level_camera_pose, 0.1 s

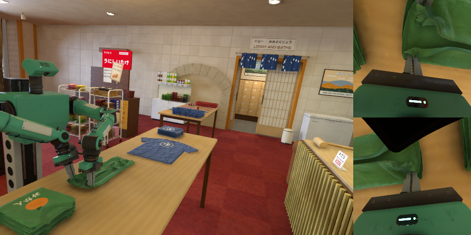R -492 552 929, 38 92 -14, -36 1 -93, 4. L -374 552 883, 0 100 0, 36 0 93, 3. Base. Camera 593, 2 20 98, 100 -10 0
R377638482538592486464501407004 L406638471500600500536500593003 B500500500

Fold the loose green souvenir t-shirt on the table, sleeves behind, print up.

R378630486537592486464500407001 L408630474500600500536500593001
